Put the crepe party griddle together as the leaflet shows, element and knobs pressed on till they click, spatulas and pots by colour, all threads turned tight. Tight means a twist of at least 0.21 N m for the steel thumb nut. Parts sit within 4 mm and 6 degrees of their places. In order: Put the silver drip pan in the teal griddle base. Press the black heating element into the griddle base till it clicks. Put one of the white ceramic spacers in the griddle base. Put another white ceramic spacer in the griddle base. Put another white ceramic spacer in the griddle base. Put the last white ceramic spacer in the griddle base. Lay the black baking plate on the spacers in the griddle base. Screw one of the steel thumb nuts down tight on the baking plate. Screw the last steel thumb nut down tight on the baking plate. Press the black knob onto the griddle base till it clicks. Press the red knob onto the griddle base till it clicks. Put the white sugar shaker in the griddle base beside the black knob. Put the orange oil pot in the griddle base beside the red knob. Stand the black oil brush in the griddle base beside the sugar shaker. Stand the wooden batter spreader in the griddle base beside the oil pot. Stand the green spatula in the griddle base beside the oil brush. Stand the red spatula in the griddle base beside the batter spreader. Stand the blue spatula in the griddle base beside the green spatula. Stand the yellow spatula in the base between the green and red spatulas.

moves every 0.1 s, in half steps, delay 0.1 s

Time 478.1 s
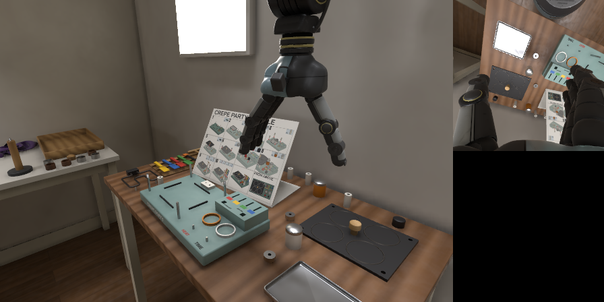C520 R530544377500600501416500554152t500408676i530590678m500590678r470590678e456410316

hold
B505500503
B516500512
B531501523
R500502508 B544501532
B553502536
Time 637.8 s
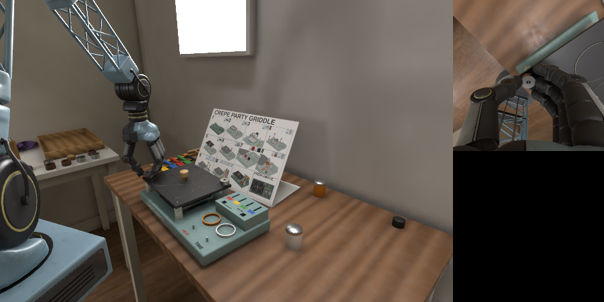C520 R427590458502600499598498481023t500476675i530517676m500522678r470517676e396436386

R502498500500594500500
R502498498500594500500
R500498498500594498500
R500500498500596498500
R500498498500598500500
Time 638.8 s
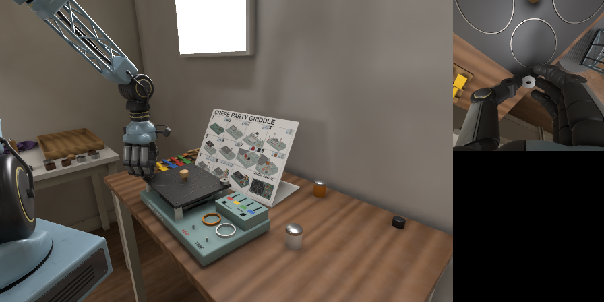C520 R427591458498600498461498408023t500476675i530517676m500522678r470517676e375442393

R498498498500536498500
R500498498500512498500
hold
Rm500492498
Rt500506498m500495498
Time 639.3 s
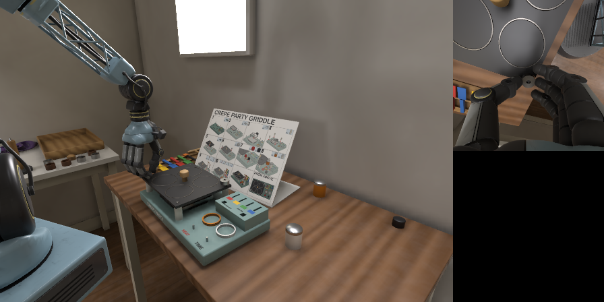C520 R427591458499600499446498416023t500476675i530517676m500522678r470517676e368445395

R500498498500500500500t500502500m500498500e490506502
Rt500499500m500501500e486508504
R498500498500484500500i500501500r500501500
R500500498500462502500t500499500i500502500m500501500r500502500
R502500498500432502500m500502500
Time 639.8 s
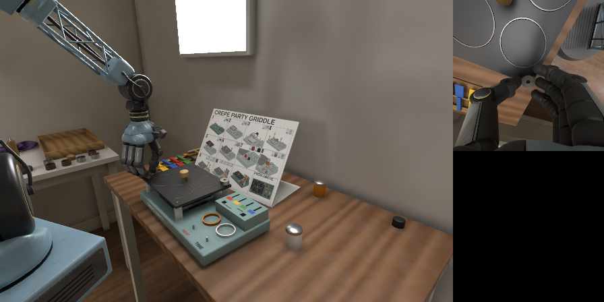C520 R427591458499600498463498407027t500474676i530518676m500524678r470518676e369445394

R500500500500408500500t500497499i500504500m500504500r500504500
R500500500500400500500t500493500i500510501m500507500r500509501
R500500500500398500500t500491499i500511501r500510501
R500498500500400500500t500494500i500509501r500509501
R500498500500402500500t500498500
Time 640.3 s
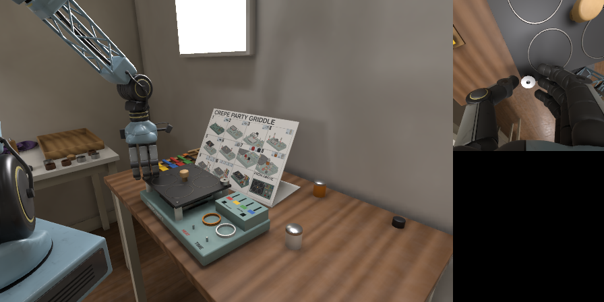C520 R427590458501600498553498415042t500466676i530529677m500531678r470528677e381440391

R500500498500402500500r500503501
R502500500500402500500
R502500500500404500500
R500498500500406502500i500501500
R500500500500406502500
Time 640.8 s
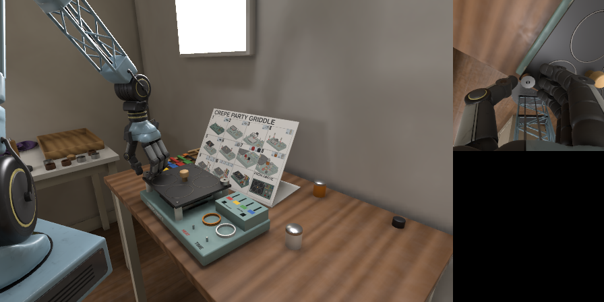C520 R427590458502600500600498491041t500466676i530530678m500531678r470531678e392436387

R500500500500406500500
R500500500500408500500
R500498500500408500500
R502500500500410502500
R500500500500410502500e522498495
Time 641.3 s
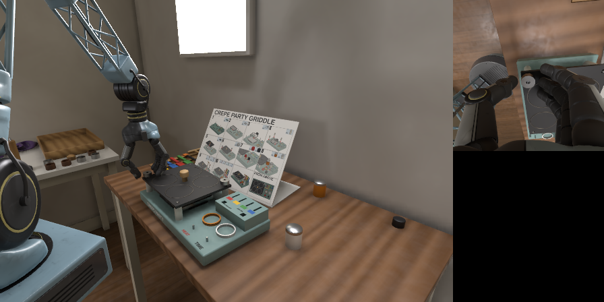C520 R427591458501600501571498570041t500466676i530531678m500531678r470531678e401435385

R500500500500410500500
R498500500500410500500
R502500500500412500500
R502500500500412500500
R498500500498410500500
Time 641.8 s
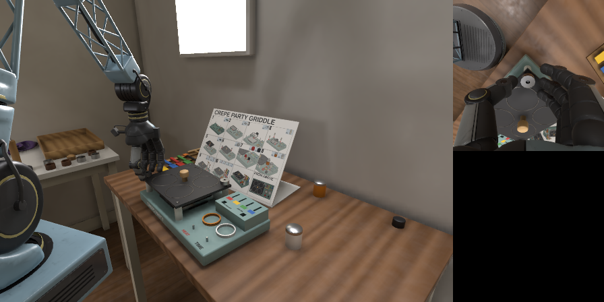C520 R427591458501600502503497600041t500466676i530531678m500531678r470531678e407434383

R500500498498410500500
R500500500500410502500
R500498500500412502500
R502500500500412500500
R500500500500410500500
